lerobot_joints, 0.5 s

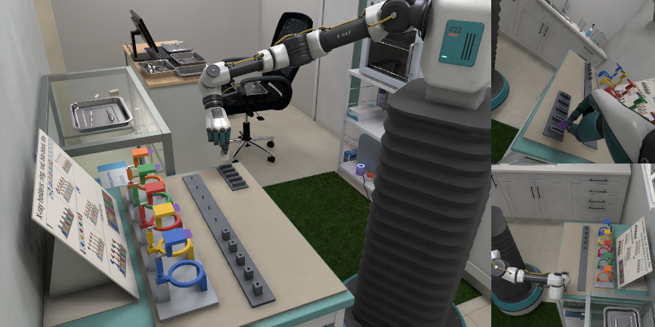R joints 6 65 59 111 -78 -89, 353 -558 84, 7 10 -99, 60 79 12, 0, tips 15 40 124, 17 51 125, 7 45 63, -10 42 56, -22 41 51. Torso joints 448. Base. Camera 1257 236 686, -69 -54 -48, -61 79 -1
{"j1.pos": 5.6, "j2.pos": 64.9, "j3.pos": 59.3, "j4.pos": 110.7, "j5.pos": -78.2, "j6.pos": -88.6, "grip.pos": 0, "thumb_x.pos": 14.8, "thumb_y.pos": 39.5, "thumb_z.pos": 124.1, "index_x.pos": 16.6, "index_y.pos": 51.2, "index_z.pos": 125.3, "middle_x.pos": 6.7, "middle_y.pos": 45.0, "middle_z.pos": 63.2, "ring_x.pos": -10.1, "ring_y.pos": 42.1, "ring_z.pos": 56.1, "little_x.pos": -21.7, "little_y.pos": 41.2, "little_z.pos": 51.0, "t1.pos": 448.3, "forward.pos": 0.0, "left.pos": 0.0, "turn_left.pos": 0.0}

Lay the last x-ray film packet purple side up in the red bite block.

{"j1.pos": 6.8, "j2.pos": 62.2, "j3.pos": 74.8, "j4.pos": 93.9, "j5.pos": -73.9, "j6.pos": -85.8, "grip.pos": 0, "thumb_x.pos": 15.9, "thumb_y.pos": 50.1, "thumb_z.pos": 120.5, "index_x.pos": 18.5, "index_y.pos": 39.3, "index_z.pos": 120.6, "middle_x.pos": 6.7, "middle_y.pos": 45.0, "middle_z.pos": 63.1, "ring_x.pos": -10.1, "ring_y.pos": 43.5, "ring_z.pos": 55.3, "little_x.pos": -21.5, "little_y.pos": 41.9, "little_z.pos": 51.1, "t1.pos": 448.3, "forward.pos": 0.1, "left.pos": 0.1, "turn_left.pos": 0.0}
